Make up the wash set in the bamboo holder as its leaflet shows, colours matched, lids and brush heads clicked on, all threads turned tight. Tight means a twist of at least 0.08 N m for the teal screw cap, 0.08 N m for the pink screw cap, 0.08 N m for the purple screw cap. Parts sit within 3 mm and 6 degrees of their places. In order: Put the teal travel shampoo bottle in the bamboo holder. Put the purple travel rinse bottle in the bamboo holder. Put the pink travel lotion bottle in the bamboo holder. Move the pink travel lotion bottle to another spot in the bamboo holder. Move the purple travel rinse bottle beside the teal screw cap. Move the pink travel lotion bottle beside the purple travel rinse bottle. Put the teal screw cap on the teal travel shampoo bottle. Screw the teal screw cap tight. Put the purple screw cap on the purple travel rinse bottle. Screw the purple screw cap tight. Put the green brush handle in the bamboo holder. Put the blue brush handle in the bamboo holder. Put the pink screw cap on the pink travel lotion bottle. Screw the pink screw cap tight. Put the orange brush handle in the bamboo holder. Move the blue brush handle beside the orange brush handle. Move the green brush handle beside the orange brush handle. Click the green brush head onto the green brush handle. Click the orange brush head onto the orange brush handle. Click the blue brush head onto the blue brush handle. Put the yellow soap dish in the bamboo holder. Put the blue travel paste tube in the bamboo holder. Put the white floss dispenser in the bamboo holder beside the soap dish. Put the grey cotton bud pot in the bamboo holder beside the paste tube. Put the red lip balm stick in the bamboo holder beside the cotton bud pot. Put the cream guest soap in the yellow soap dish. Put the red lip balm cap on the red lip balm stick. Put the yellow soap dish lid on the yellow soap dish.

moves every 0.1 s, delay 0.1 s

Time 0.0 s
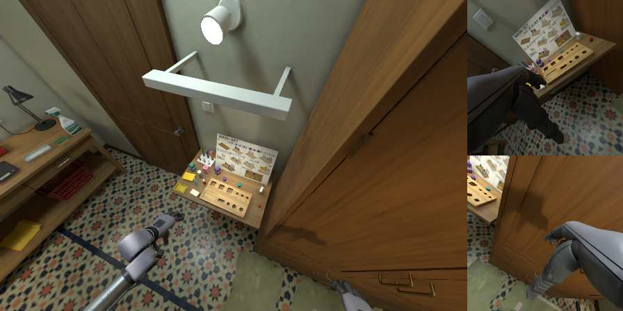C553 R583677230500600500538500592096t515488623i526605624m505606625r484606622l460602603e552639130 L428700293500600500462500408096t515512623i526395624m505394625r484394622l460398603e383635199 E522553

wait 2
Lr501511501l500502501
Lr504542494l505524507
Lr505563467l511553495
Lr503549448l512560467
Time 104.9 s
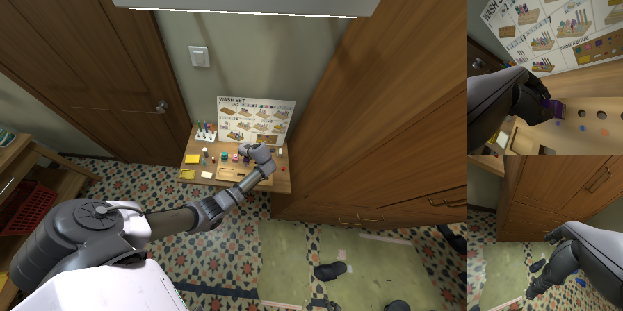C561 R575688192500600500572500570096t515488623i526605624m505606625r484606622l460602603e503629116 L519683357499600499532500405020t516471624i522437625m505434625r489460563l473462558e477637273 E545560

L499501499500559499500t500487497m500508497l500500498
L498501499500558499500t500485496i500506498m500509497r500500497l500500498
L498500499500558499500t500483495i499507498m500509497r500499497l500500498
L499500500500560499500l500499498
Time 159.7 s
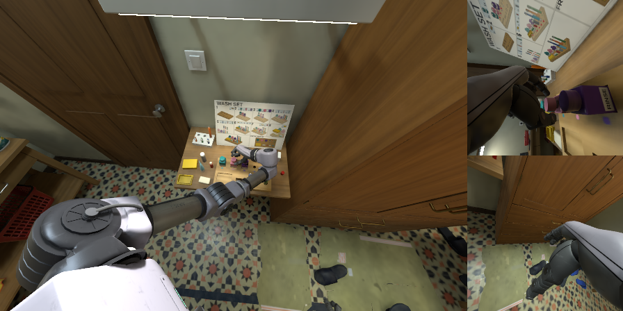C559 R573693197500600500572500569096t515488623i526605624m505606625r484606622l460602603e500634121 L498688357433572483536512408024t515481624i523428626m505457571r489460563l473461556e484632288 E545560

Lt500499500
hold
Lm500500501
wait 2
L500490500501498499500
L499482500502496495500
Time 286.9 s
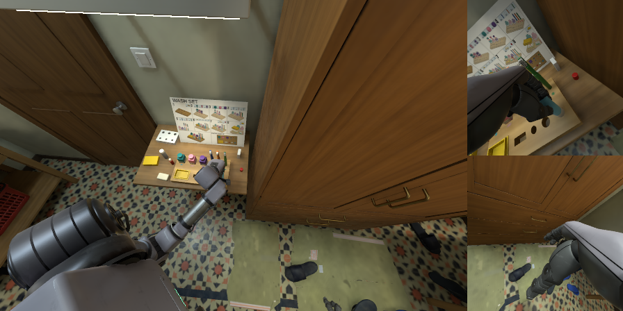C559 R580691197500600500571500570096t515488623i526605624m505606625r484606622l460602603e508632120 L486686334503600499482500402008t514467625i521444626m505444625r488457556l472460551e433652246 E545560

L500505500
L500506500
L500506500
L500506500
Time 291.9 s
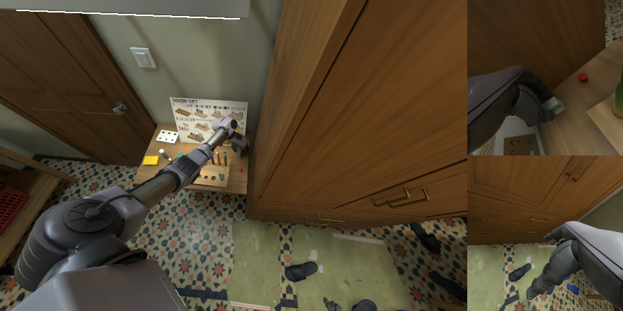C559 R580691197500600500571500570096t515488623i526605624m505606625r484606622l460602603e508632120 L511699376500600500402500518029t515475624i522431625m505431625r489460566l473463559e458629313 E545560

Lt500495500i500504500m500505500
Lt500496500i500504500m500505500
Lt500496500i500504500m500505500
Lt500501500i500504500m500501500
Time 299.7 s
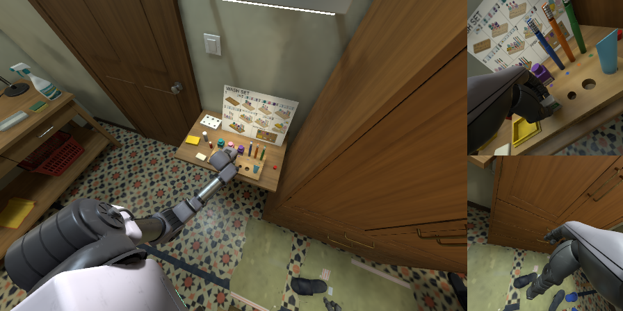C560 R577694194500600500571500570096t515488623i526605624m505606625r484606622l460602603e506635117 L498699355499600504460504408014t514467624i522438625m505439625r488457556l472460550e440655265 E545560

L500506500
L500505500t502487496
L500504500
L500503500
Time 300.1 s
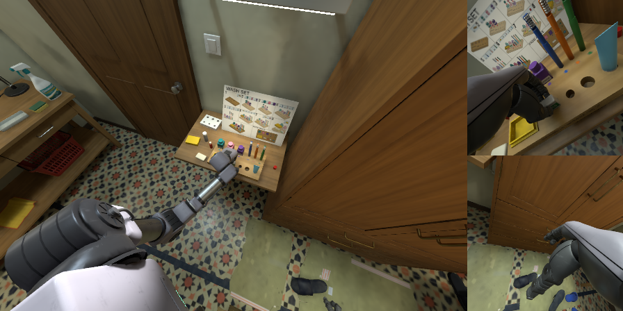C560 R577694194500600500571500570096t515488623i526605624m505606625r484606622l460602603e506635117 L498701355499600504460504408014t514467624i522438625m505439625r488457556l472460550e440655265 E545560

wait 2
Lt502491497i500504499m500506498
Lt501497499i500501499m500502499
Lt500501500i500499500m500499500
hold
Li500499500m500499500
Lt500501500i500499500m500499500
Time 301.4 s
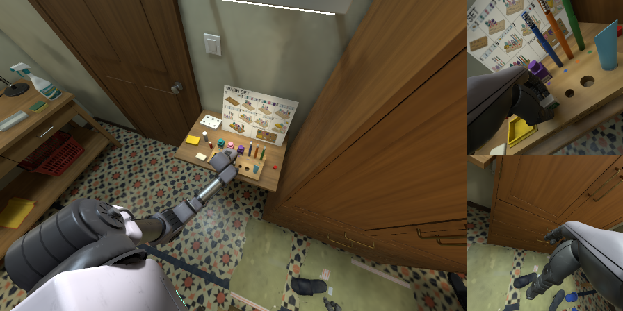C560 R577694194500600500571500570096t515488623i526605624m505606625r484606622l460602603e506635117 L498702355499600504460504408025t514473624i522433625m505434626r488457556l472460551e440655265 E545560

L499488500t501504500i500496501m500495500r500501505l500501505
L494476501t501505500i500495501m500494500r500501505l500500504
L474473507500502500500t500504500i500497500r500501504
L453478514499504500500r500501503
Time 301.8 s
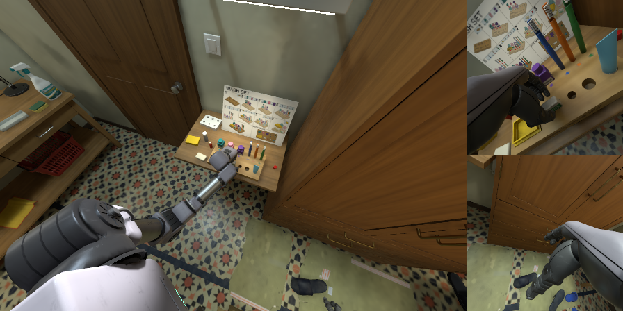C560 R577694194500600500571500570096t515488623i526605624m505606625r484606622l460602603e506635117 L497697355500600504461504408033t515477624i523429626m505429626r489459563l473462558e439655265 E545560

L440484522498505500500
L441486531498506500500
L450488542499506500500
L459490550499505500500
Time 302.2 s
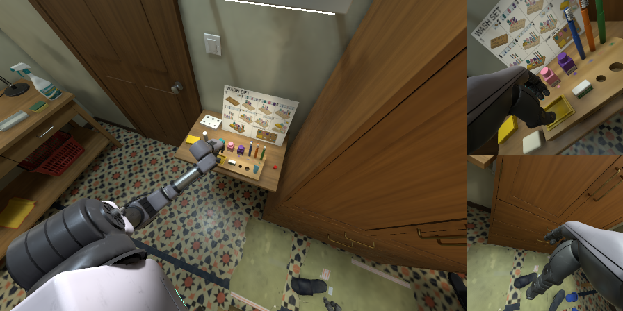C560 R577694193500600500571500570096t515488623i526605624m505606625r484606622l460602603e506635117 L476689363500600503454502411036t515478624i523428626m505427626r489460566l473462559e413647278 E545560

L467491556499505500500
L471492560499505500500
L476494558499505500500
L480498551499504500500
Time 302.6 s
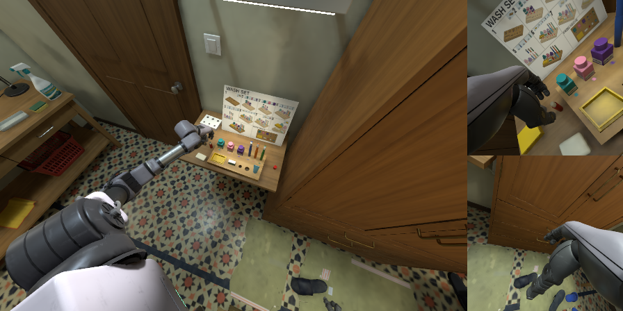C560 R577694194500600500571500570096t515488623i526605624m505606625r484606622l460602603e506635117 L461686386500600501448501415036t515478624i523428626m505427626r489460566l473462559e403634296 E545560

L486504536500503500500
L492509520500502500500
L497510508
L499506503
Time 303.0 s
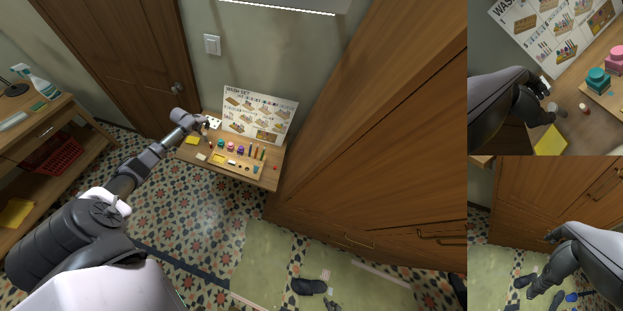C560 R577694194500600500571500570096t515488623i526605624m505606625r484606622l460602603e506635117 L454686401500600500444500417036t515478624i523428626m505427626r489460566l473462559e411630306 E545560

L500502501
hold
hold
hold
hold
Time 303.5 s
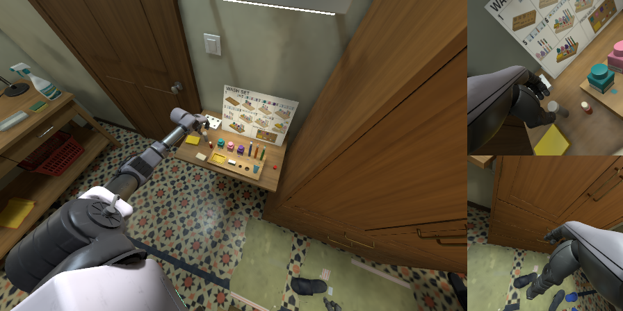C560 R577694194500600500571500570096t515488623i526605624m505606625r484606622l460602603e506635117 L454688402500600500443500418036t515478624i523428626m505427626r489460566l473462559e412630307 E545560

L501506500
L501512500
L501515500
L501516500501500500500
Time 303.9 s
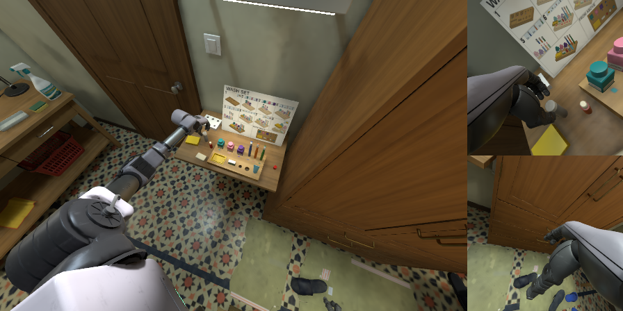C560 R577694194500600500571500570096t515488623i526605624m505606625r484606622l460602603e506635117 L454691402500600500443500418036t515478624i523428626m505427626r489460566l473462559e414631307 E545560

L500515500
L500512500t500498500i500502500m500503500
L500508500t500494500i499506500m500506500
L500505501m500506500
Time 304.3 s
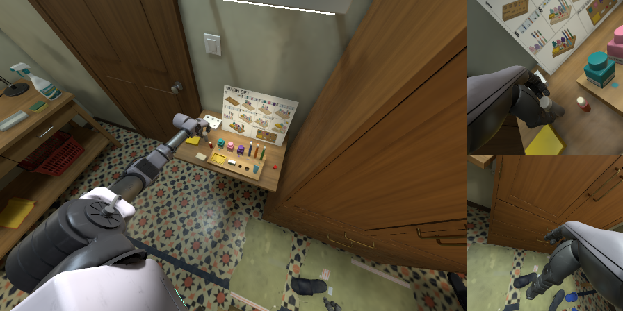C560 R577694194500600500571500570096t515488623i526605624m505606625r484606622l460602603e506635117 L455697402500600501443501418033t515477624i523429626m505429626r489460566l473462559e417632306 E545560

Lt500495500i499506500m500506500
L500500500t500496500i499506500m500506500
Lt500496500i499506500m500506500
Lt500500499i500501500
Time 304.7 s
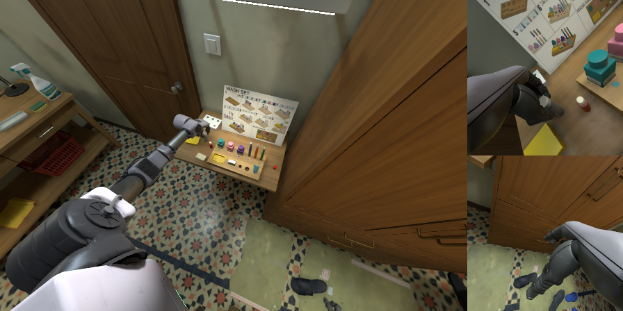C560 R577694194500600500571500570096t515488623i526605624m505606625r484606622l460602603e506635117 L455697402500600501443501418021t515473625i522436626m505436626r489460566l473462559e418633306 E545560

Lt501493498i500503498m500503498
Lt501487497i500505498m500504497r500500497l500500498
Lt501485496i500506498m500505497
Lt501489497i500505499m500504498r500500497l500500498
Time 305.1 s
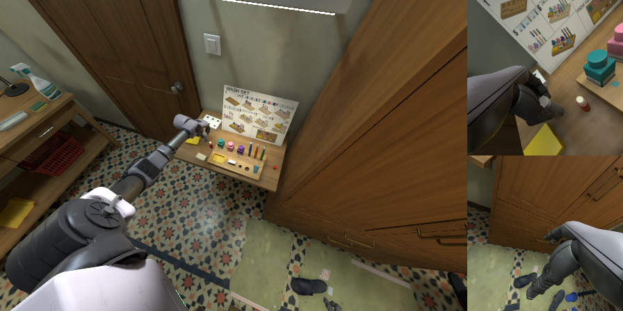C560 R577694194500600500571500570096t515488623i526605624m505606625r484606622l460602603e506635117 L455697402500600501443501418020t515472624i522437625m505437625r489460564l473462558e418633306 E545560

L500498500m500505498r500500497l500500498
L500489499i499506498l500500498
L501477498r500500497l500500498
L505464491t501489497m500506498r500499497l500500498
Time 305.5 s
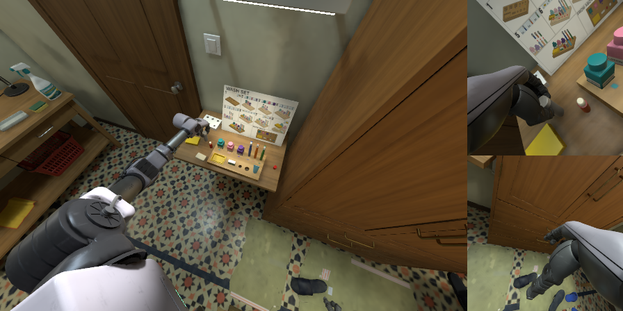C560 R577694194500600500571500570096t515488623i526605624m505606625r484606622l460602603e506635117 L455694402500600501443501418019t515471624i522437625m505437625r489460561l473462555e417632306 E545560

L512457480t501488497i499506498l500499498
L520462465t501486496i499507498r500499498l500499498
L527473455m500507497r500499498l500499498
L531486449499501499500l500499498
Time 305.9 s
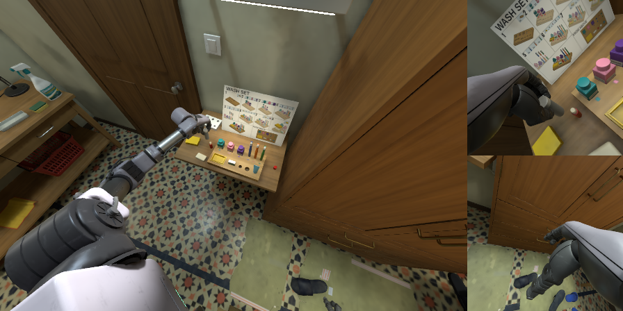C560 R577694194500600500571500570096t515488623i526605624m505606625r484606622l460602603e506635117 L460679392500600501443501418019t515471624i522437625m505437625r488459558l473461553e405630303 E545560

L534494446i499508498r500499499
L535498448t502486496r500499499l500499499
L539500449
L542501454
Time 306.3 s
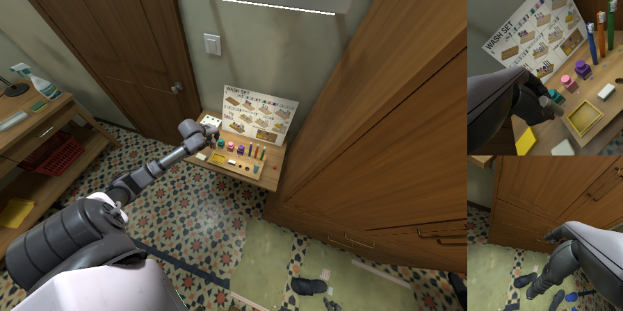C560 R577694193500600500571500570096t515488623i526605624m505606625r484606622l460602603e506635117 L474676371500600501443501418019t515471624i522437625m505437625r488457556l472460551e403636293 E545560

L547500458
L551500465
L555500471500500499500
L558503476
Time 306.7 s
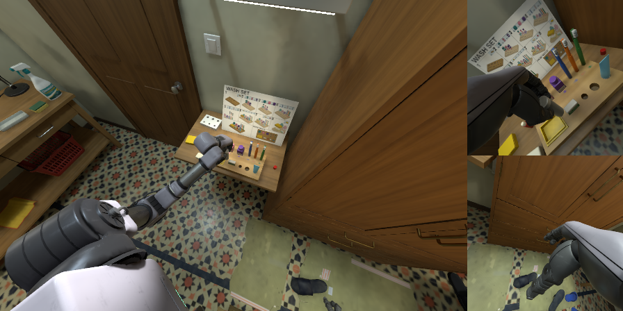C560 R577694194500600500571500570096t515488623i526605624m505606625r484606622l460602603e505635117 L493676355501600501443501418019t515471624i522437625m505437625r488457556l472460551e424651278 E545560

L557506481
L549514485
L539521488
L523524492
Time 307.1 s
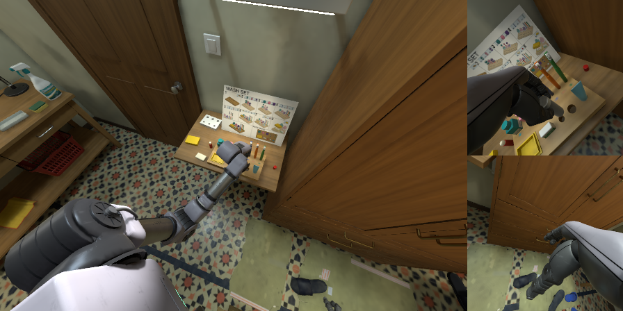C560 R577694194500600500571500570096t515488623i526605624m505606625r484606622l460602603e505635117 L515680348501600501443501418019t515471624i522437625m505437625r488457556l472460551e453654265 E545560

L509520497
L501513500
L500507500
hold
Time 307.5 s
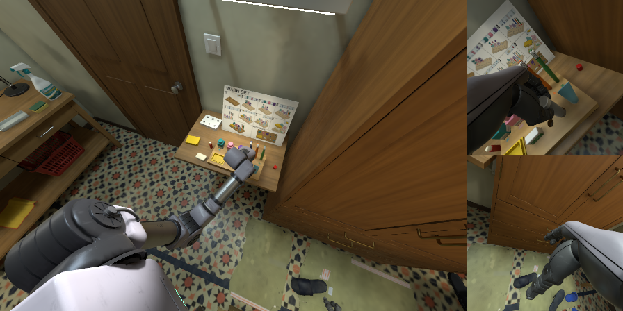C560 R577694194500600500571500570096t515488623i526605624m505606625r484606622l460602603e506635117 L519687346501600501443502418019t515471624i522437625m505437625r488457556l472460551e458653262 E545560

L500501500
hold
hold
hold
hold
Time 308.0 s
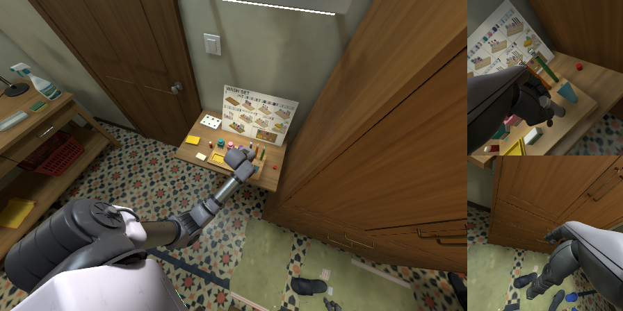C560 R577694194500600500571500570096t515488623i526605624m505606625r484606622l460602603e506635117 L519688346502600501443502418019t515471624i522437625m505437625r488457556l472460551e458653262 E545560

L500502500
L500504500499500499500
L500506500
L500505501
L500506500
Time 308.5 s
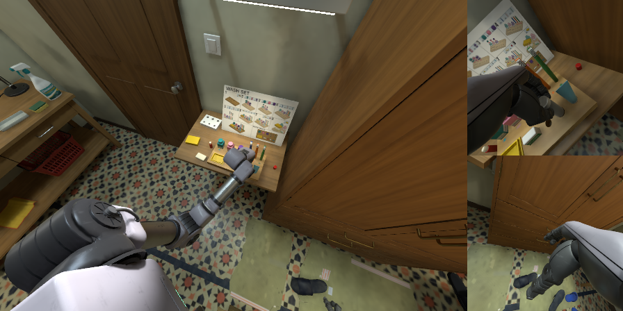C560 R577694194500600500571500570096t515488623i526605624m505606625r484606622l460602603e506635117 L519689346502600500443501418019t515471624i522437625m505437625r488457556l472460551e457654262 E545560

L500506500
L499506500
L500505500
L500505500
